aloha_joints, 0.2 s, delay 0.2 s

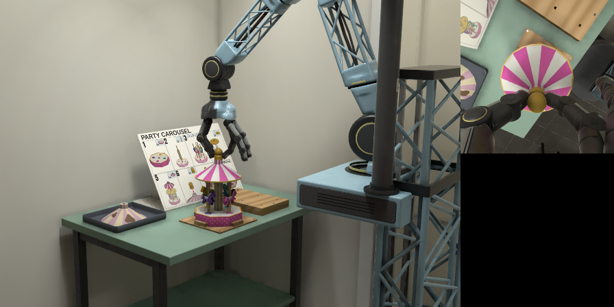R joints -19 14 -10 121 3 44 162, 571 90 240, 0 -1 -100, -91 -42 0, 20, tips 0 -23 175, 30 95 176, 0 20 177, -30 94 176. Torso joints 502. Camera -665 1568 618, 61 -76 -19, -78 -63 1
[-0.327, 0.251, -0.168, 2.117, 0.050, 0.775, 2.834, 0.13, 0.000, -0.023, 0.175, 0.030, 0.095, 0.176, 0.000, 0.020, 0.177, -0.030, 0.094, 0.176, 0.502]

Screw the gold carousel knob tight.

[-0.294, 0.249, -0.132, 2.119, 0.041, 0.770, 2.627, 0.15, 0.000, -0.025, 0.175, 0.030, 0.095, 0.176, 0.000, 0.021, 0.177, -0.030, 0.094, 0.176, 0.502]
